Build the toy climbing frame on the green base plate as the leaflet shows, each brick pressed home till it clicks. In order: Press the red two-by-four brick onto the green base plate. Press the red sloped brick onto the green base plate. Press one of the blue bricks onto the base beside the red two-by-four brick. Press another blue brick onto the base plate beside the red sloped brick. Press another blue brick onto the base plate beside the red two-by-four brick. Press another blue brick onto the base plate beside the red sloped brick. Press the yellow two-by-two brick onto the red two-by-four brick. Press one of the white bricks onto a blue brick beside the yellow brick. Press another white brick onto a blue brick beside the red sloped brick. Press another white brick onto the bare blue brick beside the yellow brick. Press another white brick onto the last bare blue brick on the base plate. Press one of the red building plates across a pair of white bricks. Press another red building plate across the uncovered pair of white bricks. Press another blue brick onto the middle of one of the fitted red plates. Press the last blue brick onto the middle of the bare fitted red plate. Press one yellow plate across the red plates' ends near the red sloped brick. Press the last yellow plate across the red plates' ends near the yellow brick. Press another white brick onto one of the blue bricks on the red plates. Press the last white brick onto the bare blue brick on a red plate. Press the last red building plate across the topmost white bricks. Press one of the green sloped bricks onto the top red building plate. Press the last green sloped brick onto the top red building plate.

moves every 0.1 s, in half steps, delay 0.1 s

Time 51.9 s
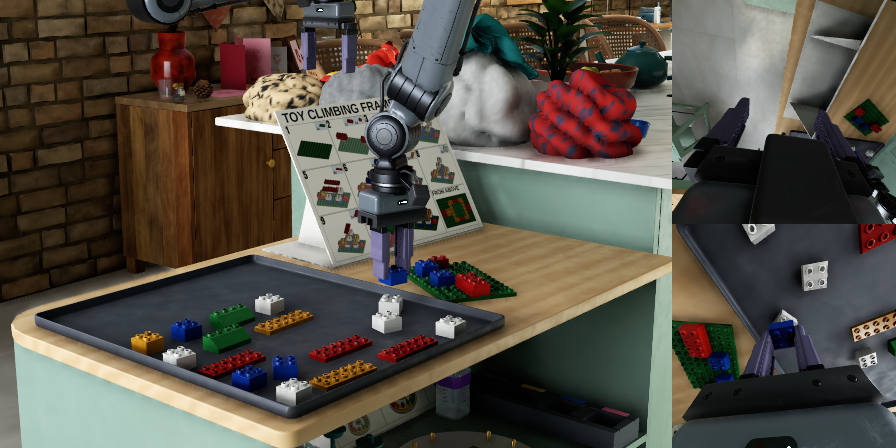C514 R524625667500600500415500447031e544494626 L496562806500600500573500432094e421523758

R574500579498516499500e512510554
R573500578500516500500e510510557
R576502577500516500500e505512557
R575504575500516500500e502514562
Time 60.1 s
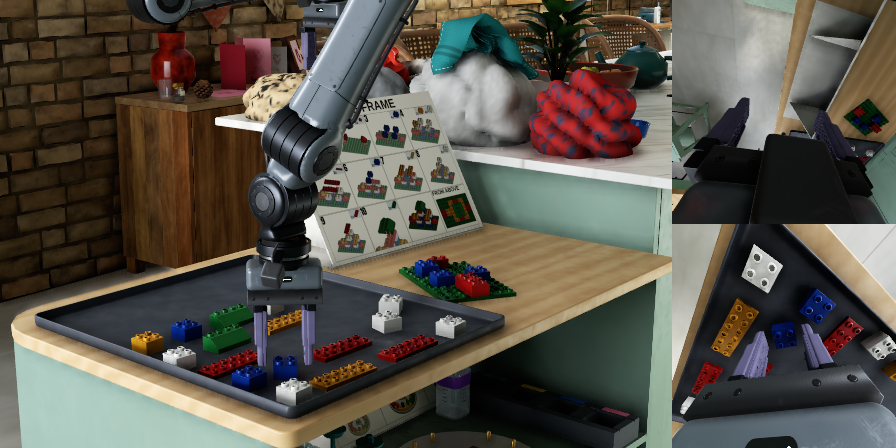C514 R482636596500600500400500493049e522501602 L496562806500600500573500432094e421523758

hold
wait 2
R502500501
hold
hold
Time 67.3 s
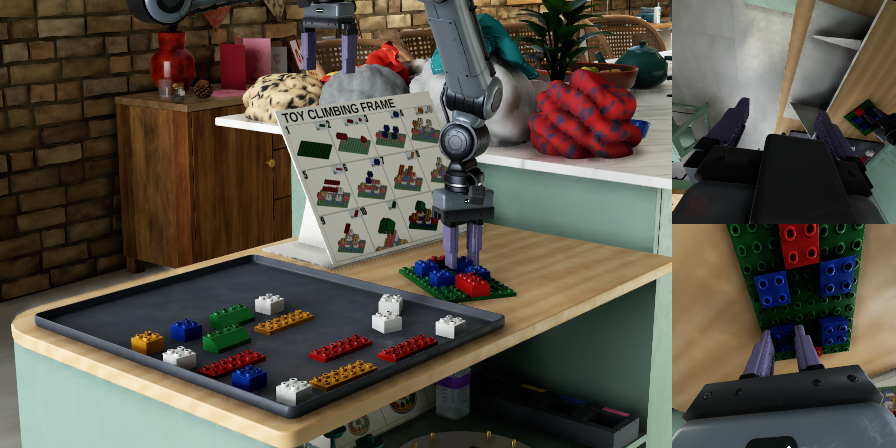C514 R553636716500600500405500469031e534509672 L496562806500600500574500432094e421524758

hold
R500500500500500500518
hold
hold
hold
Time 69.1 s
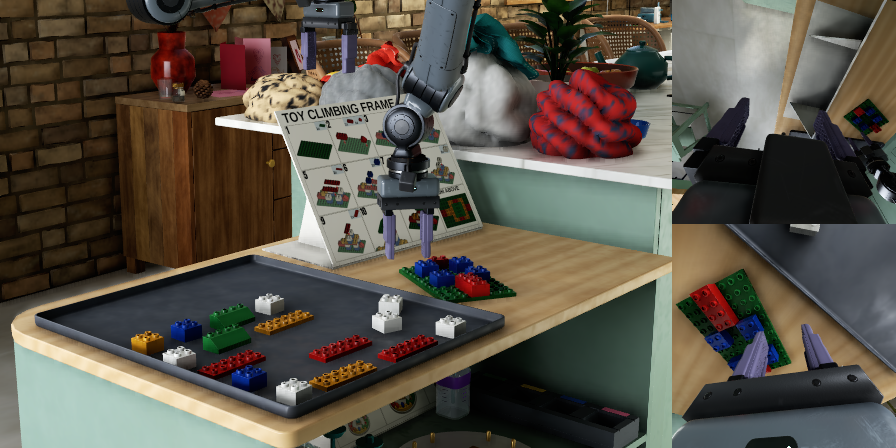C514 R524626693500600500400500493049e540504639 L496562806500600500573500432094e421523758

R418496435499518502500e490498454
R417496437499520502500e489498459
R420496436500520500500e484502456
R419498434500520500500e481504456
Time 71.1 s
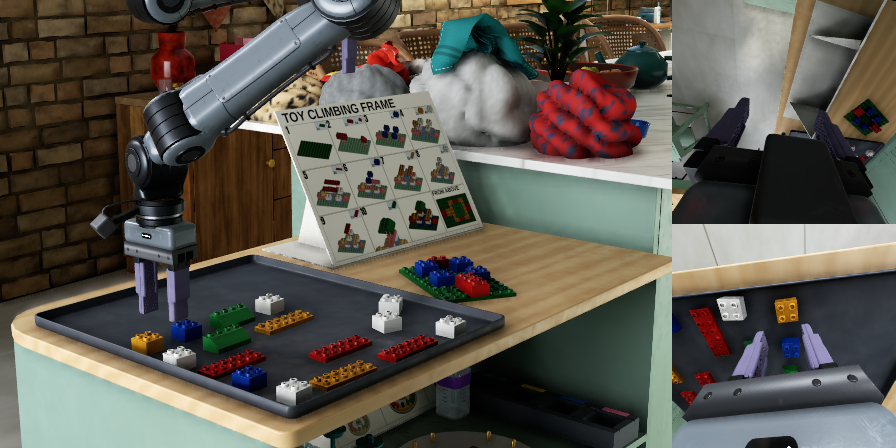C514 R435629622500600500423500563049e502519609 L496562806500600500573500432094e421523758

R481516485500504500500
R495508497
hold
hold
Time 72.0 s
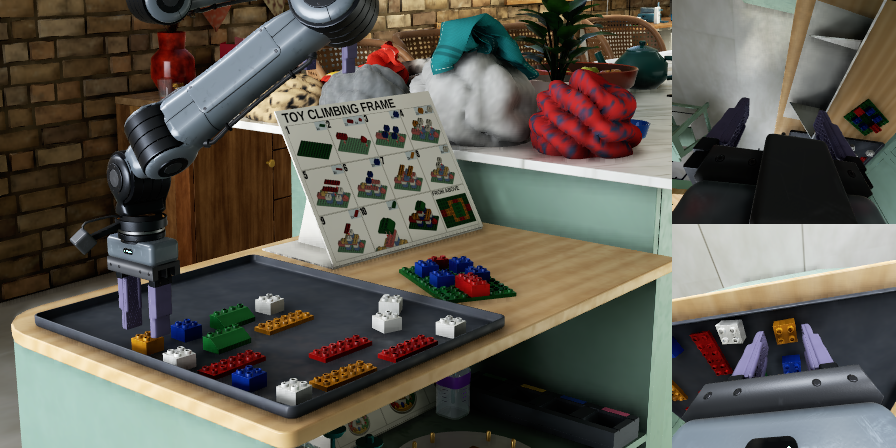C514 R433632620500600500424500565049e498520610 L496562806500600500573500432094e421523758

R499520502
R501512498
hold
R502502501
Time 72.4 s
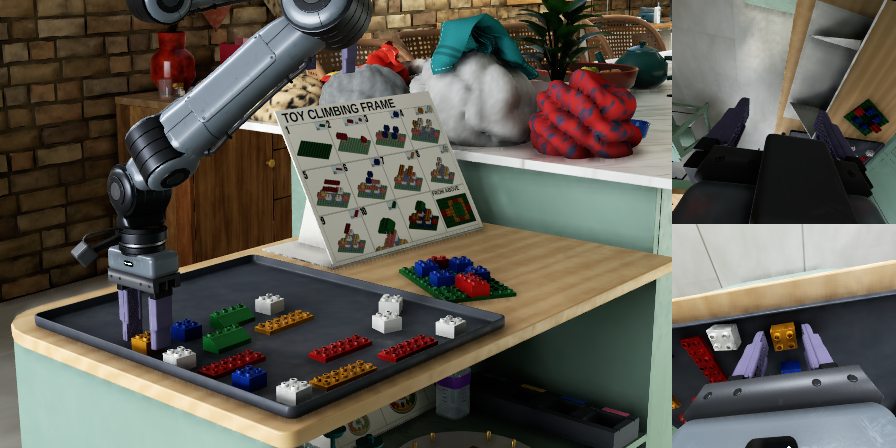C514 R433637621500600500424500565049e496521611 L496562806500600500573500432094e421523758

hold
R499500502
R499500502500500500472
R500500500
hold
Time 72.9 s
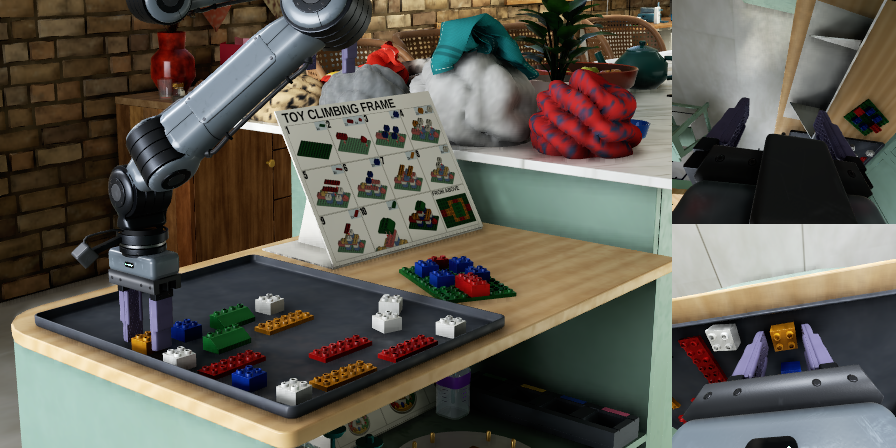C514 R433637621500600500424500565049e496521611 L496562806500600500573500432094e421523758

hold
hold
hold
R500498500
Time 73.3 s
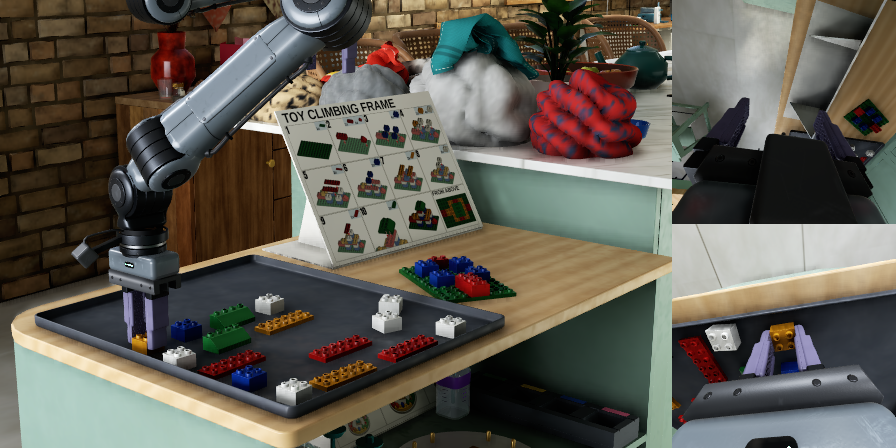C514 R433637621500600500424500565031e496521611 L496562806500600500573500432094e421523758

R500484500
R503470502
R526462515500494500500e542488499
R552462530500486500500e564480505
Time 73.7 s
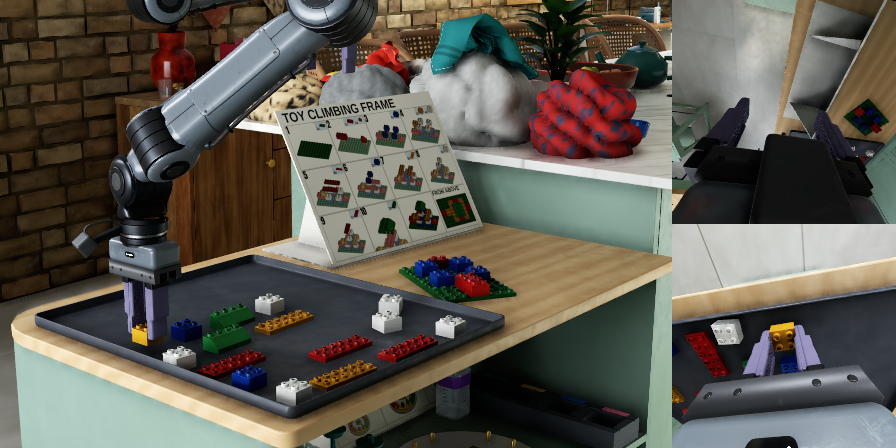C514 R434632621500600500423500564031e498520610 L496562806500600500573500432094e421523758

R576472544500482500500e573474506
R586484548500480500500e572470508
R588490552500478500500e568468510
R588492552500478500500e561466510
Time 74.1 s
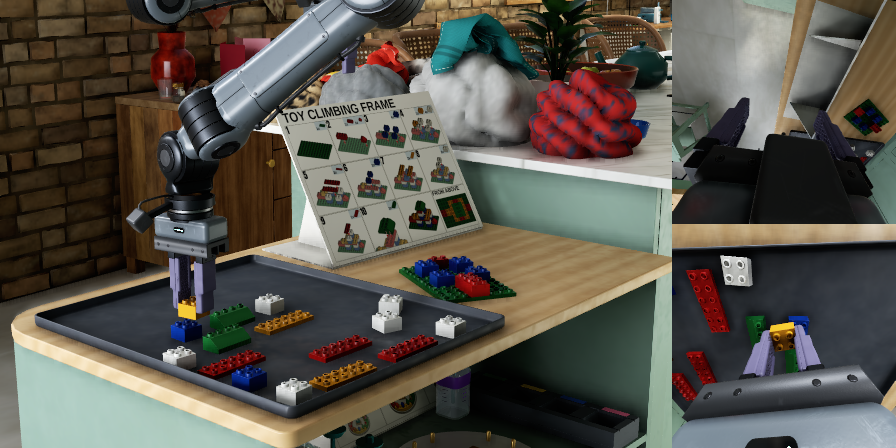C514 R453626633500600500414500551031e516513611 L496562806500600500573500432094e421523758

R590494553500478500500e557466509
R590494553500478500500e552468509
R589496550500478500500e547468512
R589496550500478500500
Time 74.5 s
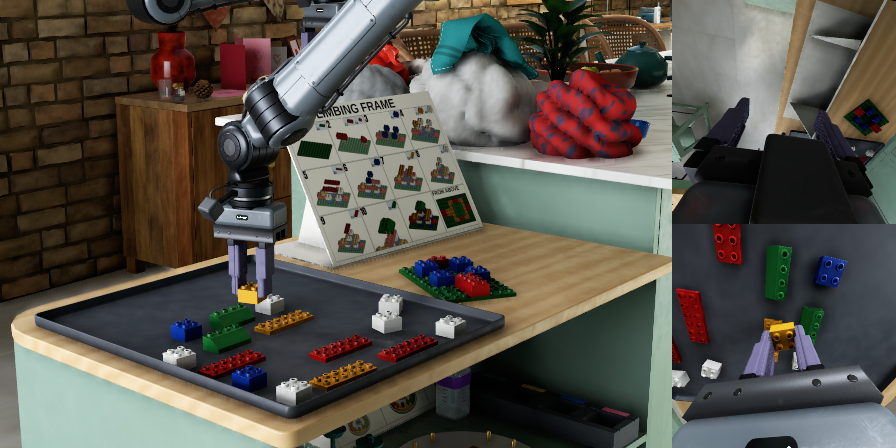C514 R470625643500600500407500537031e526507613 L496562806500600500573500432094e421524758

R590496553500480500500
R588498552500480500500
R588498552500478500500
R588498552500478500500e533482527
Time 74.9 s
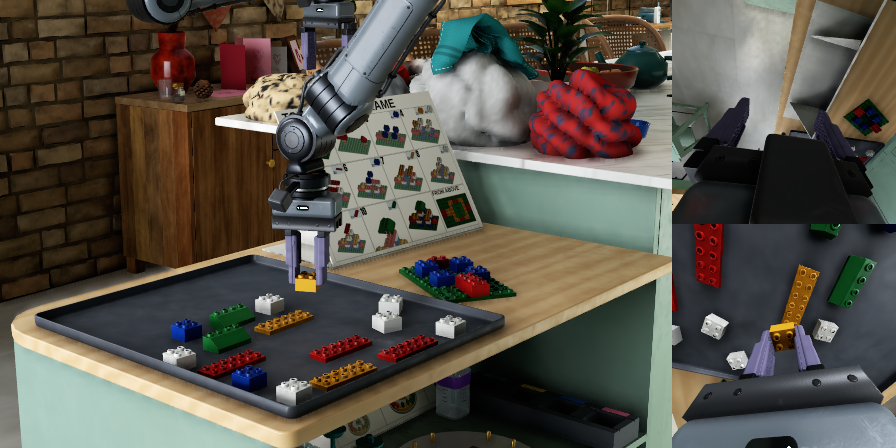C514 R490624655500600500402500521031e534501616 L496562806500600500573500432094e421523758

R590498553500478500500
R591500551498478499500
R589500550497478501500
R588500552500478500500
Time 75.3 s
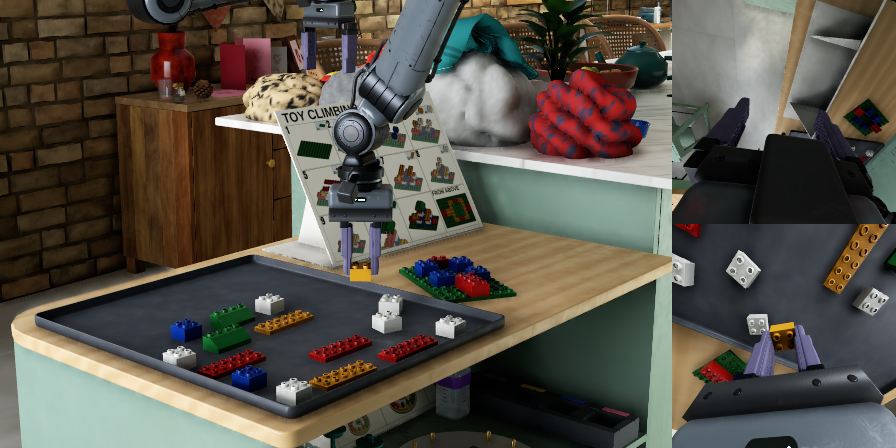C514 R513624668500600500400500502031e541497624 L496562806500600500573500432094e421524758

R590500553500478500500
R588500552500478500500e519494544
R587502554500478500500e518496548
R588504552500480500500e514500548
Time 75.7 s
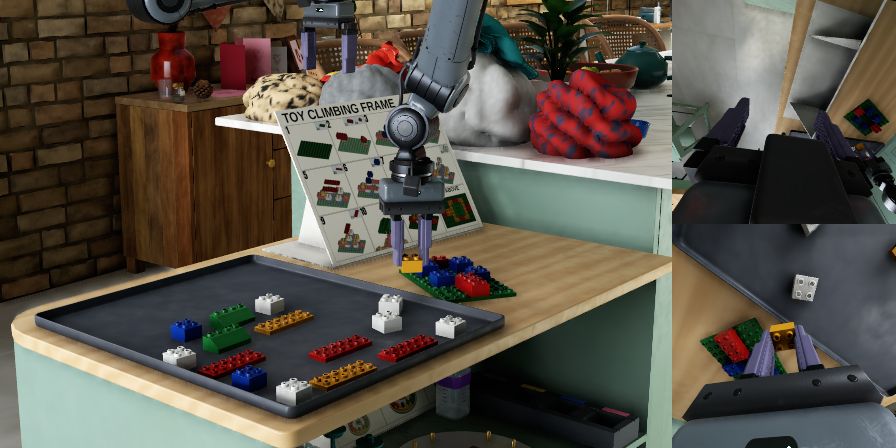C514 R530624678500600500401500487031e544496630 L496562806500600500574500432094e421523758

R585504550500480500500e511502548
R581506548500480500500
R562512537500484500500
R538516523501490498500
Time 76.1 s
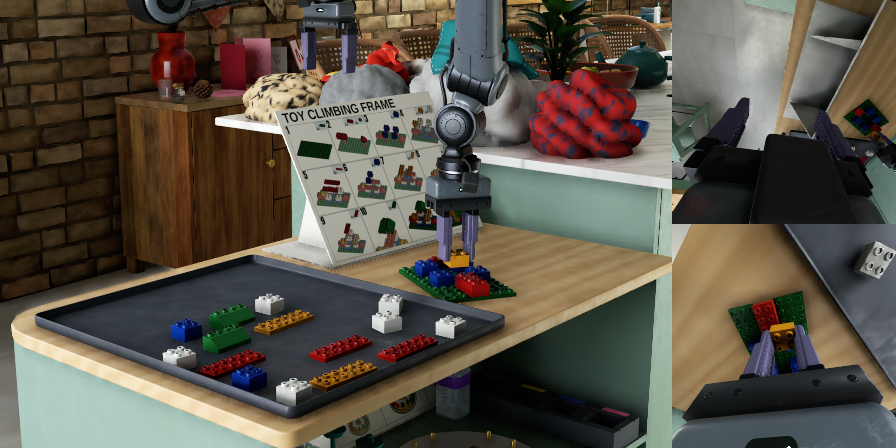C514 R549626689499600500404499472031e547497641 L496562806500600500573500432094e421524758

R518514510
R504508501
R501504498
hold
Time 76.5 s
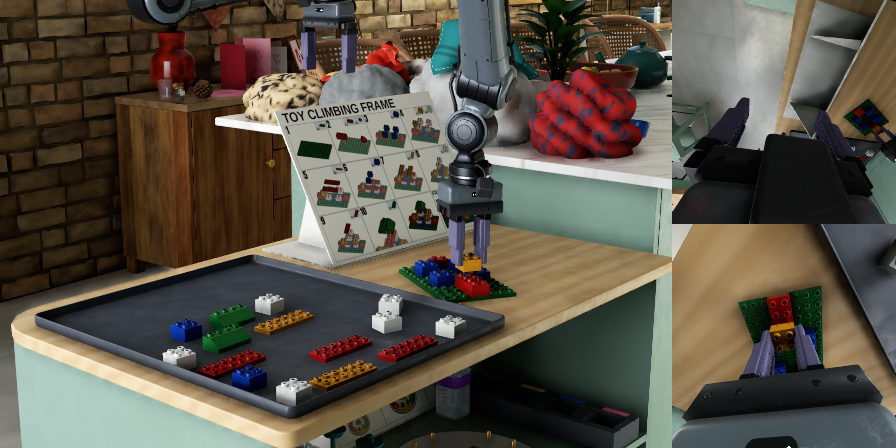C514 R552628691500600500405500469031e546499646 L496562806500600500573500432094e421524758

hold
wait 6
R500506500
R500512500
R498512499
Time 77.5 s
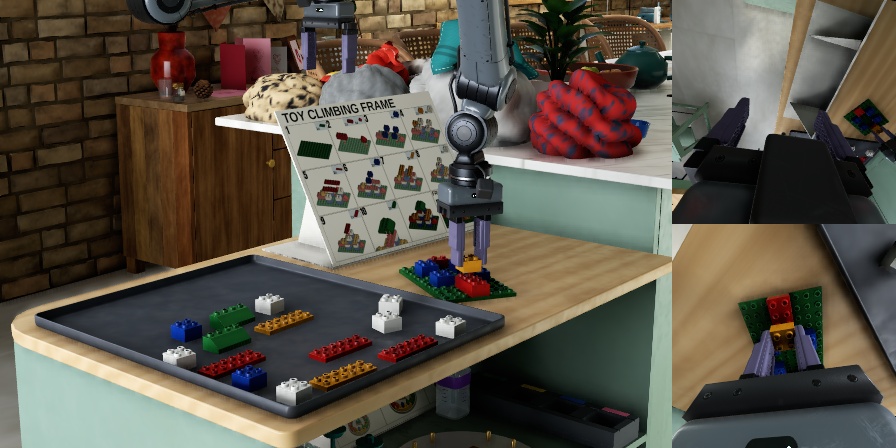C514 R552629691500600500405500469031e545499646 L496562806500600500573500432094e421524758

R500508500
R501508498
R498512499499500502500
R498518499
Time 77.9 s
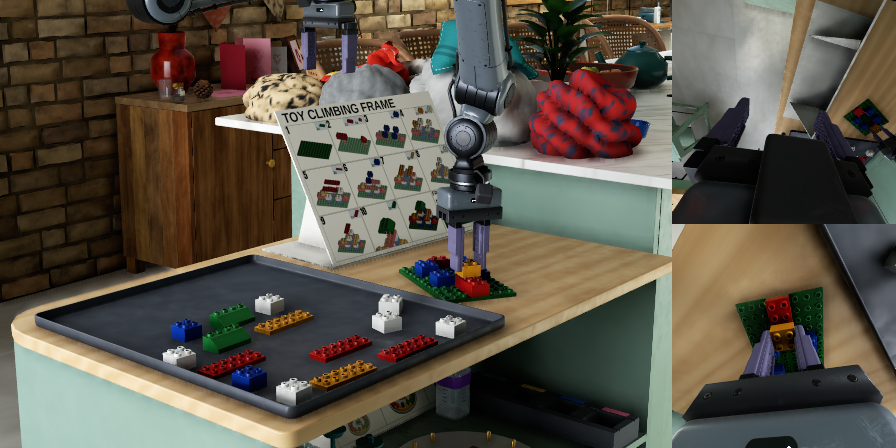C514 R552630691500600500405500469031e545500647 L496562806500600500573500432094e421523758

R498522499
R498522499
hold
R498516499
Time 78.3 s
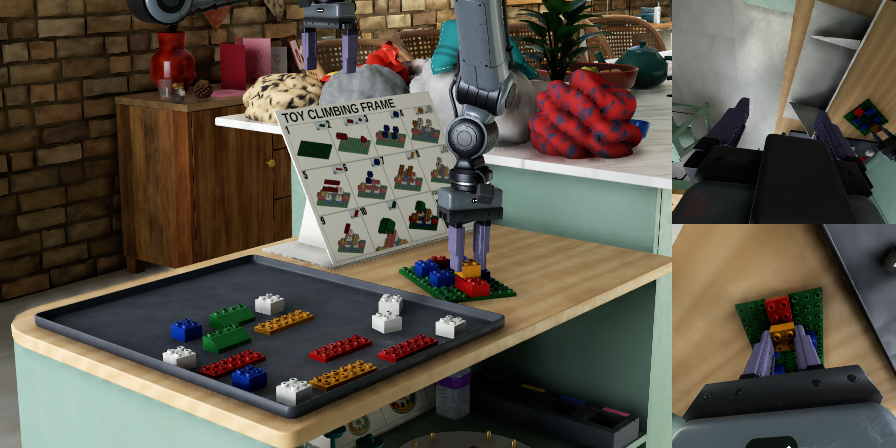C514 R552630691499600500405499469031e544500648 L496562806500600500573500432094e421523758

R500510500
R500508500
hold
hold
R500498500
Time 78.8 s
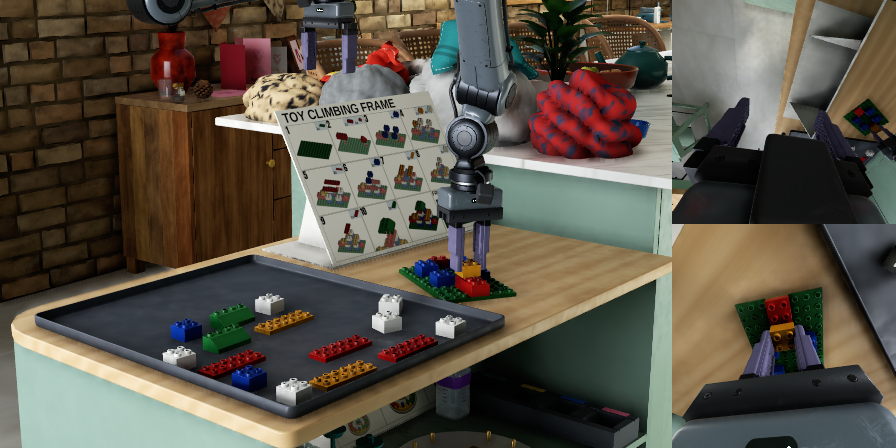C514 R552630691499600500405499469031e545500647 L496562806500600500574500432094e421524758

R500490500
hold
R503498499
hold
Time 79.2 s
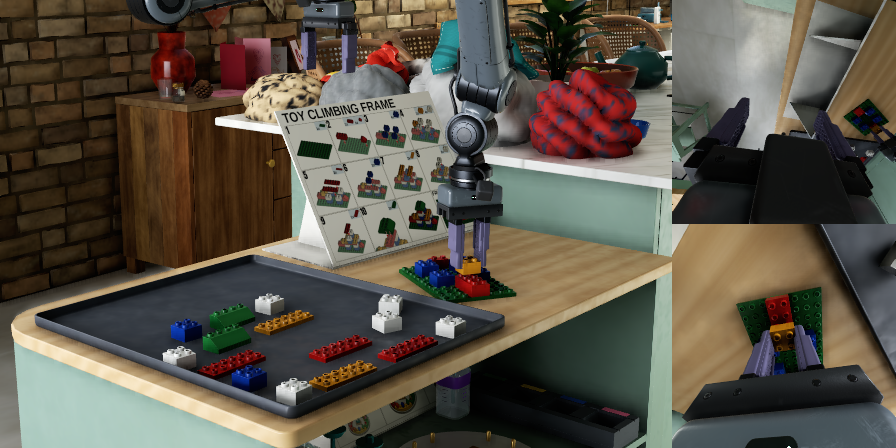C514 R552629691500600500405499469031e545500646 L496562806500600500573500432094e421524758

hold
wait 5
R502504501501500498500
R502506501
R500506500
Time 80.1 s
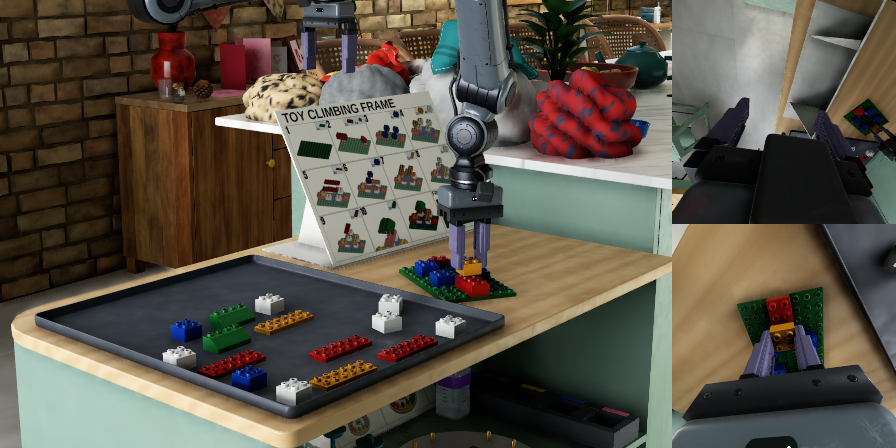C514 R552630691500600500405500469031e545500647 L496562806500600500573500432094e421524758

R500506500
R498510499
R498514499
R498516499
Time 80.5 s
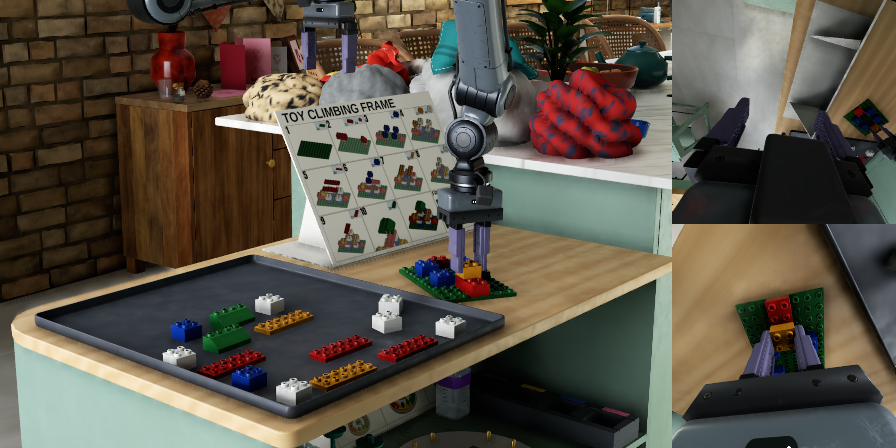C514 R552631691500600500405500469031e544501647 L496562806500600500573500432094e421523758

R497516498
R497518498
R497516498
R498510499
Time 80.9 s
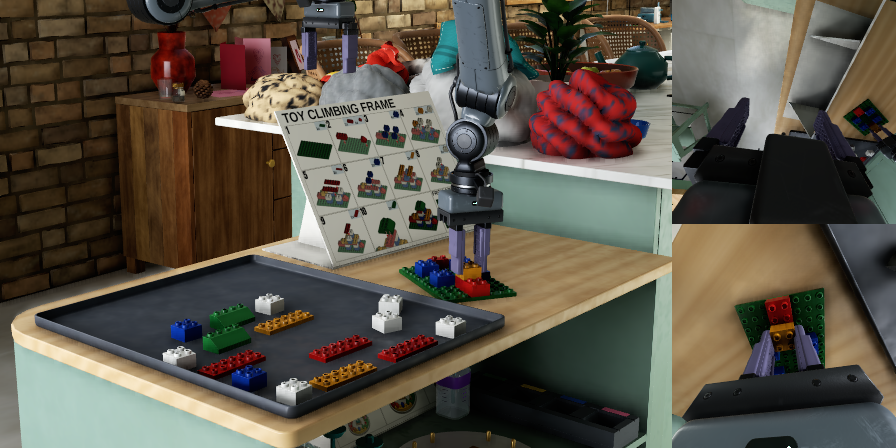C514 R552632691500600500405500469031e544501648 L496562806500600500573500432094e421523758

R498502499
hold
hold
hold
hold
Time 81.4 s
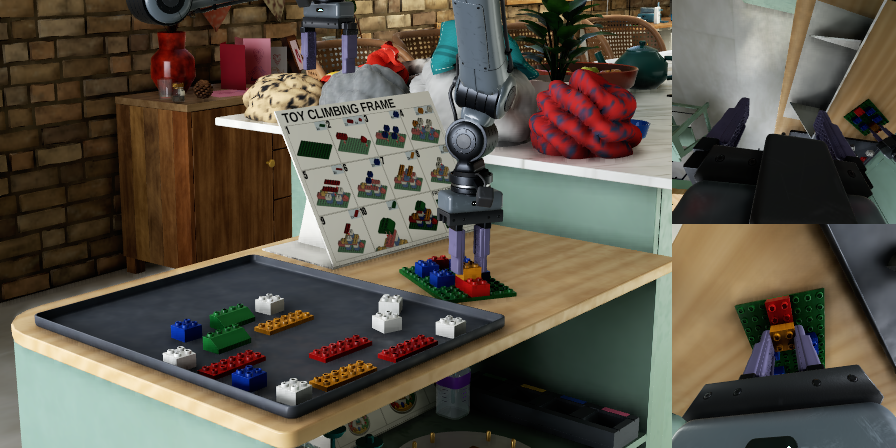C514 R552632691500600500405500469031e544501647 L496562806500600500573500432094e421524758

R500502500500500500518
hold
hold
hold
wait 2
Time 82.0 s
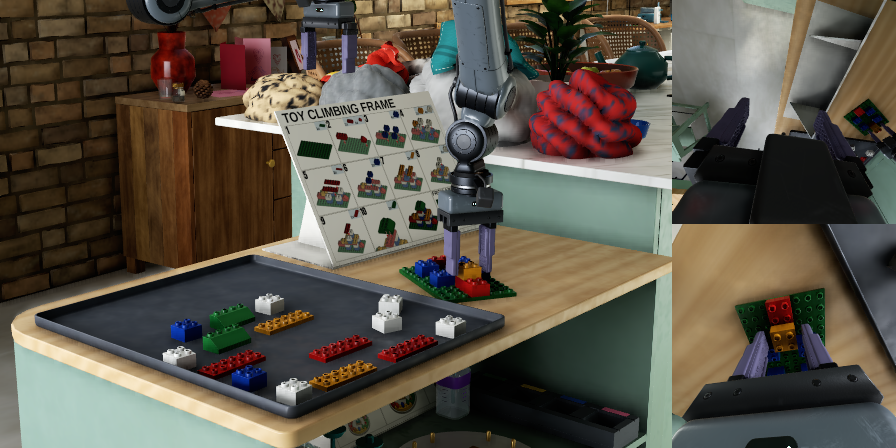C514 R552632691500600500405500469049e544501648 L496562806500600500573500432094e421524758

R500492500
R500480500
R488470489500504500500
R464468471500516500500e512474457
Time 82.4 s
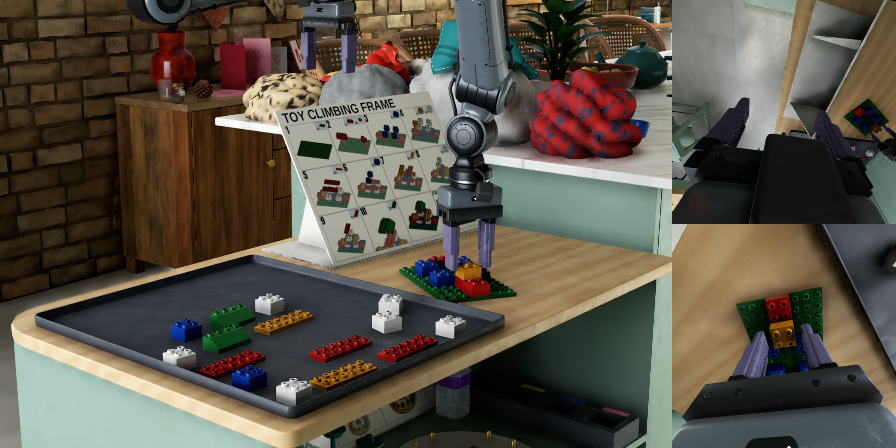C514 R551628690500600500405500470049e546499644 L496562806500600500574500432094e421524758

R445478453500526500500
R433490445500530500500
R428498442500532500500
R428502442500532500500
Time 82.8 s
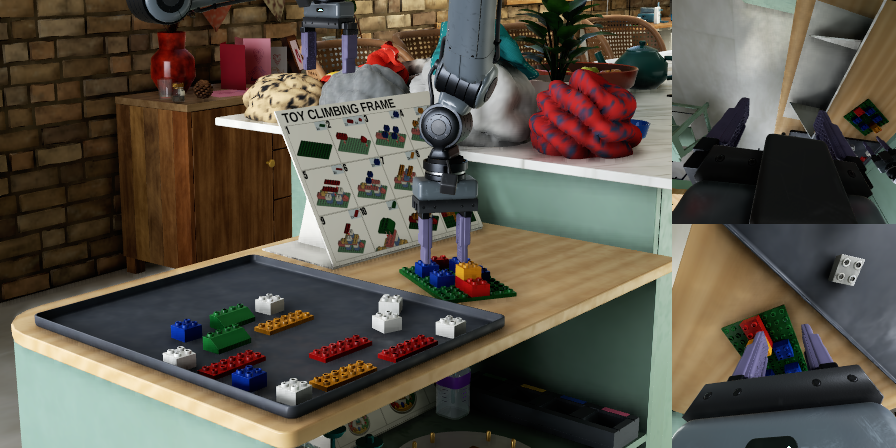C514 R537625679500600500400500492049e545496632 L496562806500600500573500432094e421523758

R430508443500532500500
R430514443500532500500
R441520451500528500500e485508476
R460526466500520500500
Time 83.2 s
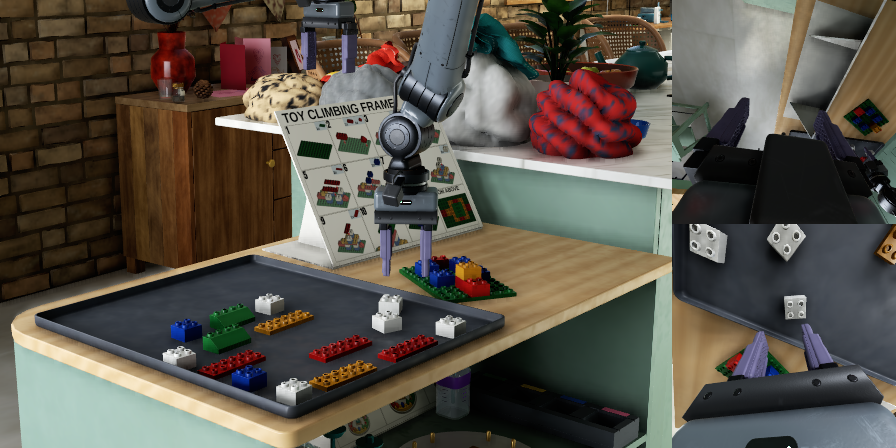C514 R522627666501600499401501516049e541497623 L496562806500600500573500432094e421523758

R480524484502512501500
R490514493
R498506499
hold
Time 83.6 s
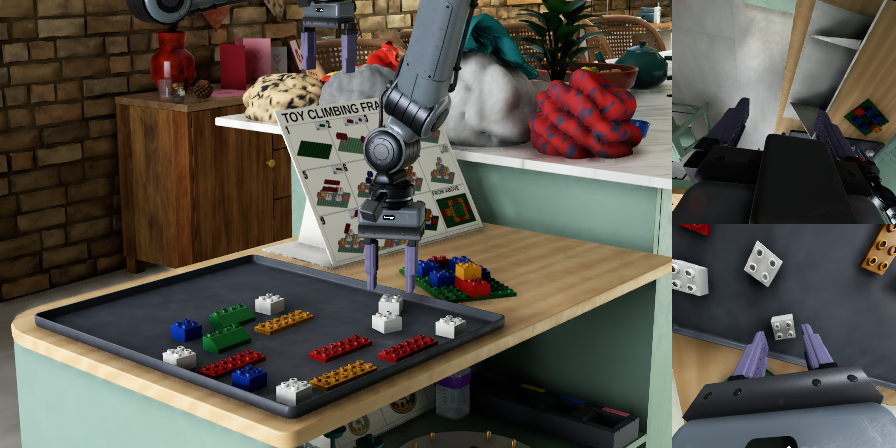C514 R520631664500600500402500521049e539499623 L496562806500600500573500432094e421523758

hold
hold
R500506500
R498512499500502500500
R498520499
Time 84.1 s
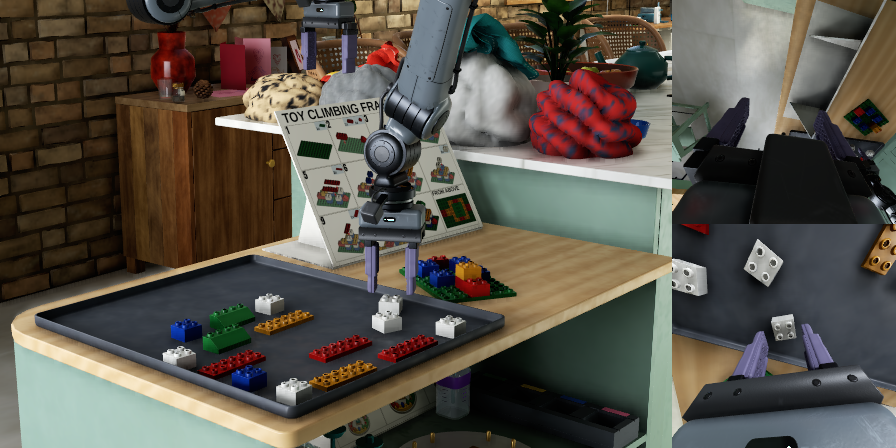C514 R520632664500600500402500522049e539500623 L496562806500600500573500432094e421523758

R501524498
R500520500
R500512500
R500506500
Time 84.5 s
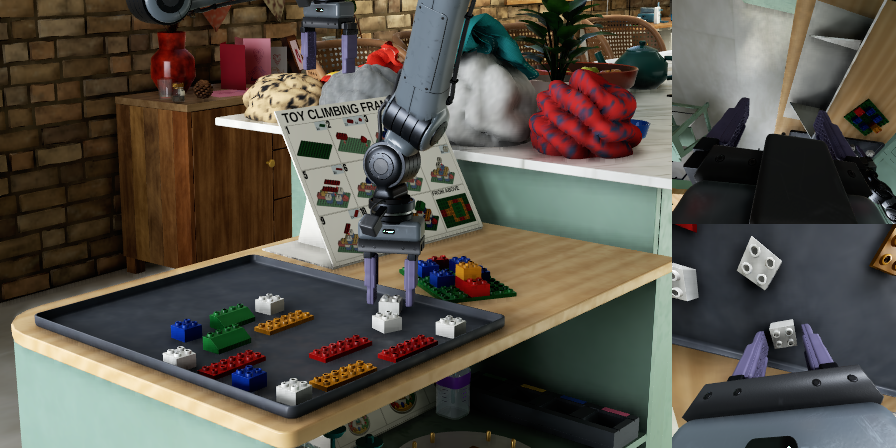C514 R519637664500600500402500522049e537503625 L496562806500600500573500432094e421523758

hold
R500500500
hold
R500500500500500500472
R500500500
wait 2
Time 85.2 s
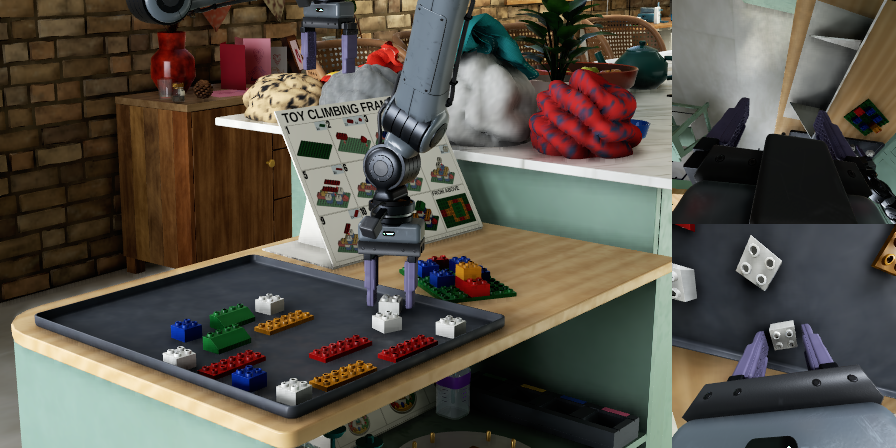C514 R519637664500600500402500522049e537503625 L496562806500600500573500432094e421523758

hold
hold
R500498500
R500484500
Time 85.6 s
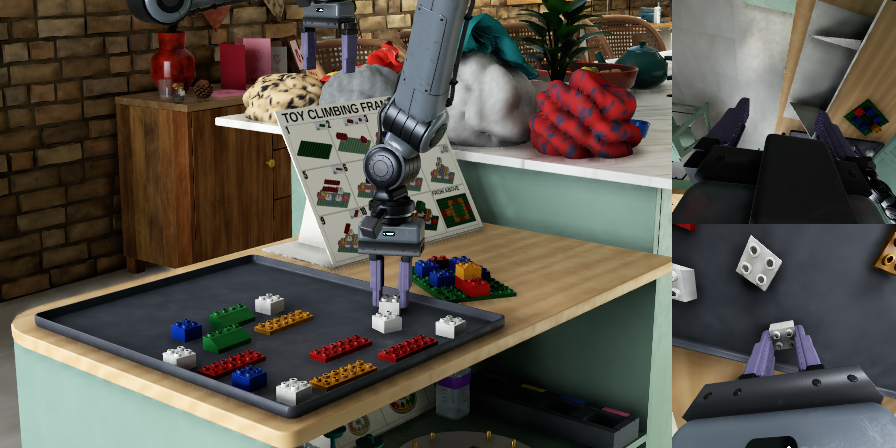C514 R519637664500600500402500522031e537503625 L496562806500600500573500432094e421523758

R502468504500498500500
R513452516500490500500
R524442536500480500500
R539452557500472500500
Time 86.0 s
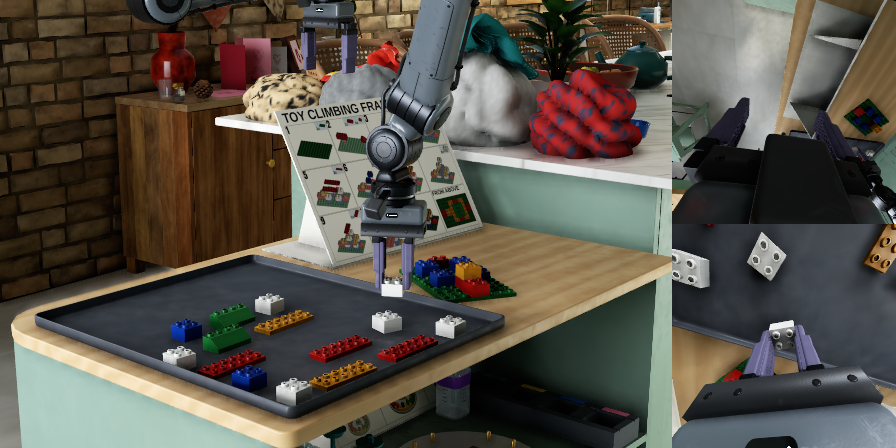C514 R522627668500600500401500514031e541497623 L496562806500600500573500432094e421523758

R548468571498468499500e526490544
R551478578497466501500
R551486578499464502500
R552494573500466500500
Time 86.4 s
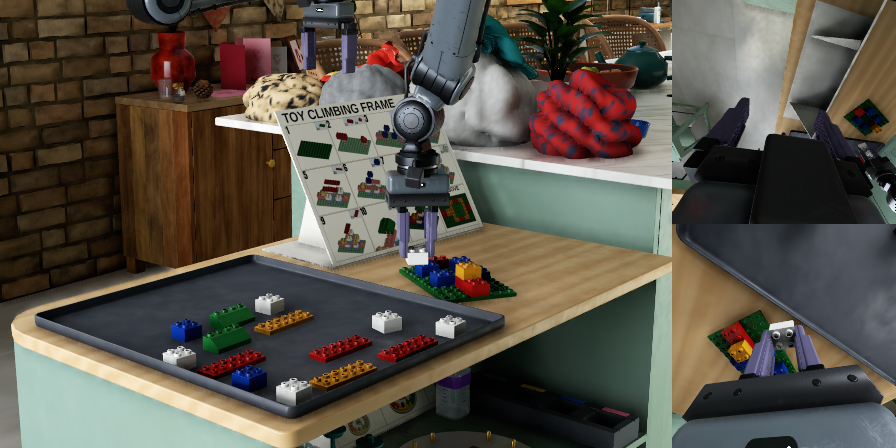C514 R532621682500600500400500491031e545496631 L496562806500600500574500432094e421524758

R548500571500470500500
R537510556500476500500
R523518535500484500500
R509516511
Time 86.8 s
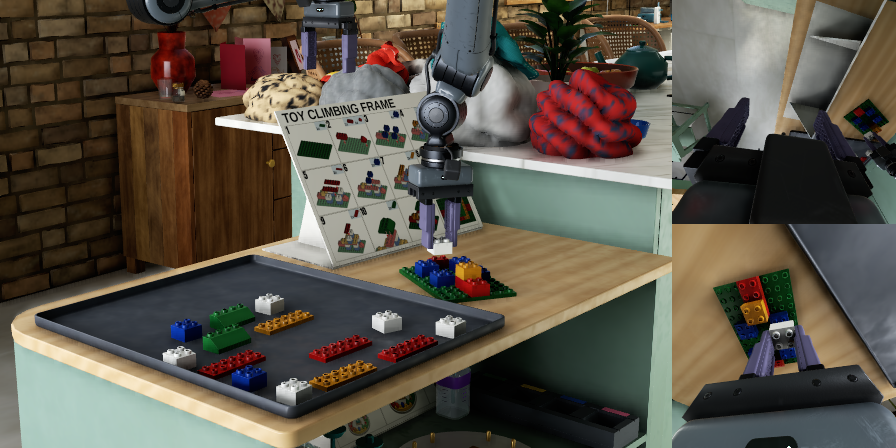C514 R542623697499600500405499469031e546499645 L496562806500600500574500432094e421524758

R503508502
R500504500
hold
hold
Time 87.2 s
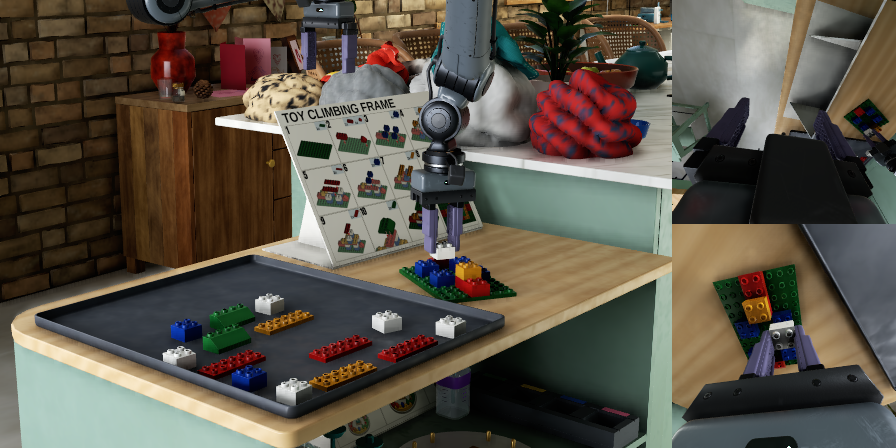C514 R542624697500600500405500469031e545499646 L496562806500600500573500432094e421524758

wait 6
R500508500501500498500
R501516498
R500520500
R501520498
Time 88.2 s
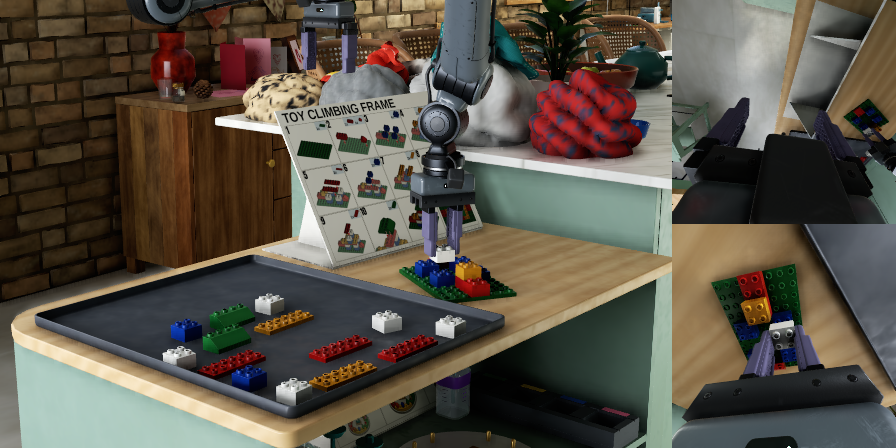C514 R542626697500600500405500469031e545500647 L496562806500600500573500432094e421524758

R500518500
R500512500
R500508500
R501508498
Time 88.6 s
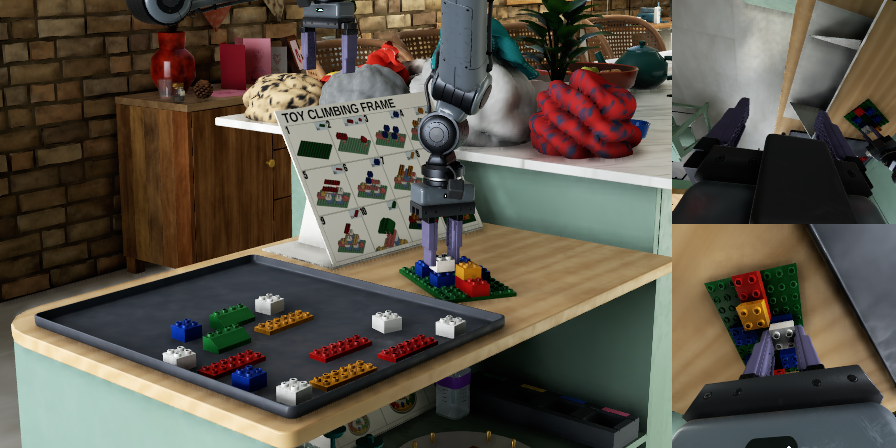C514 R542630697500600500405500469031e543503648 L496562806500600500573500432094e421524758

R498508499
R498512499e498502511
R498516499
R497516498
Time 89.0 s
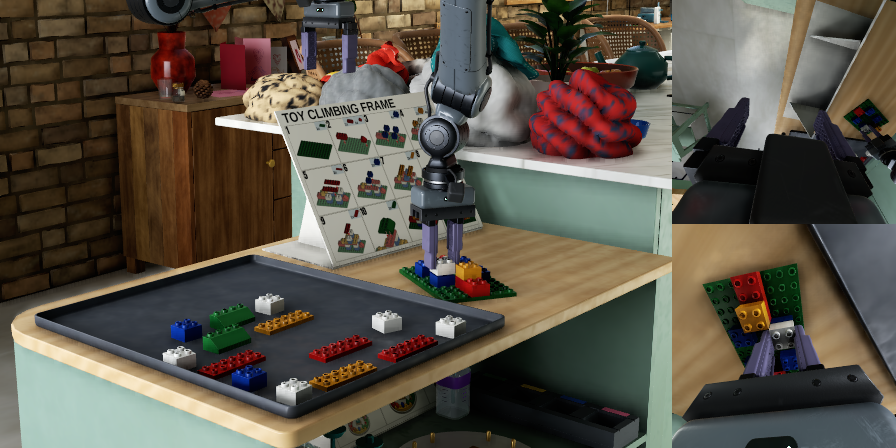C514 R542632697500600500405500469031e543503650 L496562806500600500573500432094e421523758

R497516498
R497514498
R498508499
R498502499
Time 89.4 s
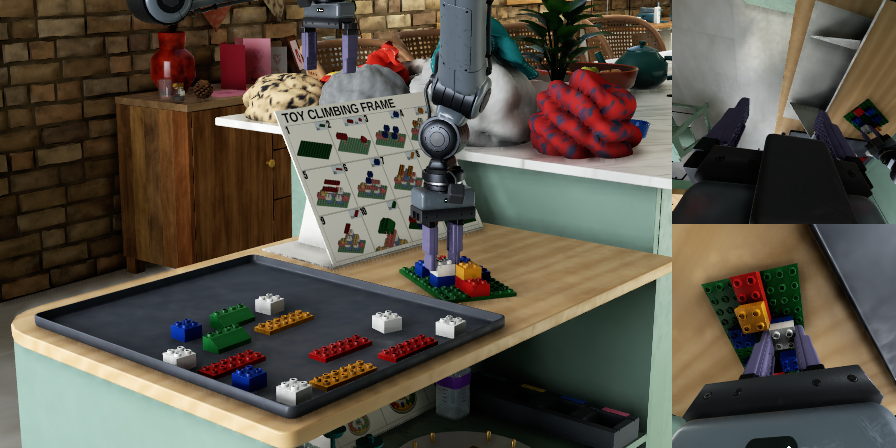C514 R542632697500600500405500469031e543503650 L496562806500600500573500432094e421524758

R500500500
hold
hold
R500500500500500500518
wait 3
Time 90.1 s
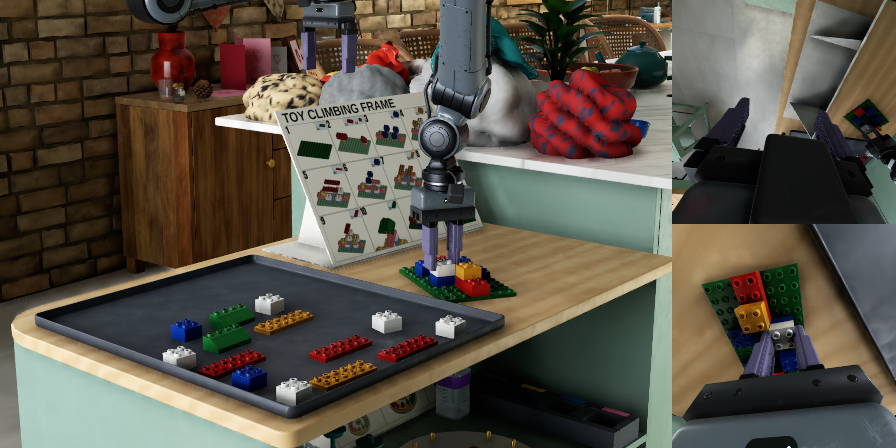C514 R542632697500600500405500469031e543503650 L496562806500600500573500432094e421524758

hold
hold
R500498500
R500486500
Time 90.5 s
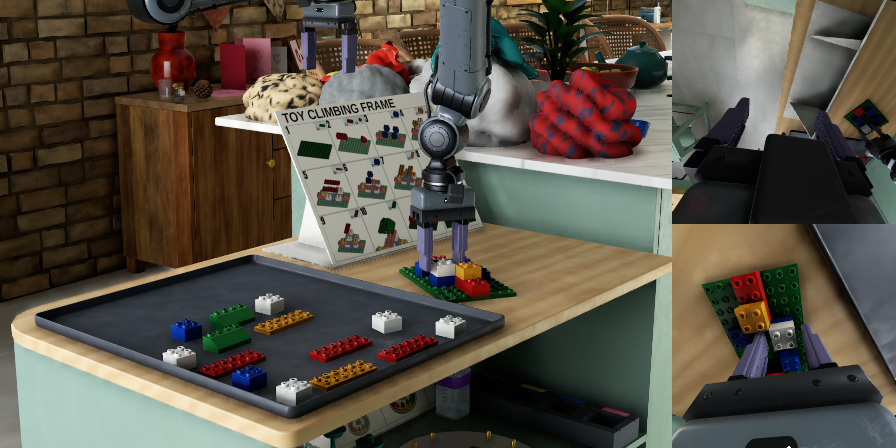C514 R542631697500600500405500469049e543503649 L496562806500600500573500432094e421524758

R496472495
R485470466500496500500
R471476432499492502500
R460486413499488502500
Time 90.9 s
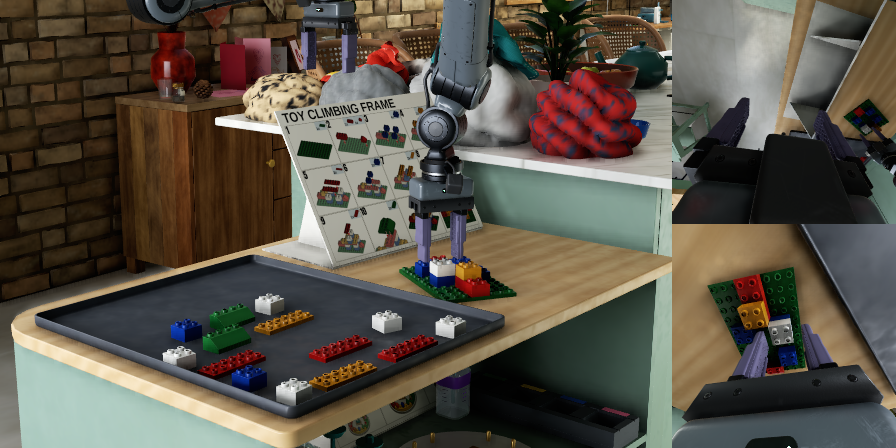C514 R540626692500600500406500467049e546498641 L496562806500600500574500432094e421523758

R457492410500488500500
R458498409500488500500e499476441
R458502409500488500500e497476447
R456504408500488500500e494482448
